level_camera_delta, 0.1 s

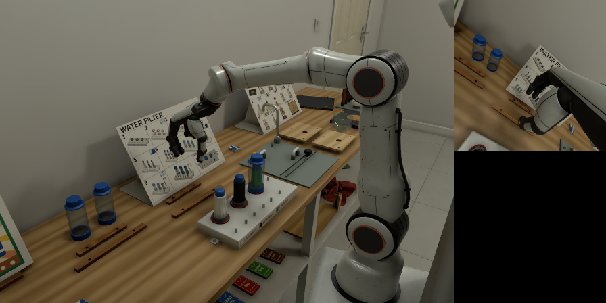R -126 525 1052, 2 100 0, -82 1 57, 66, tips 21 23 176, 34 110 178, 9 110 178, -14 57 94, -30 55 85. Base. Camera 1517, 0 44 90, 100 0 0

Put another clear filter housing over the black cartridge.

R437504486500485502500t500500500i500500500m500500500r500500500l500500500 B500500500
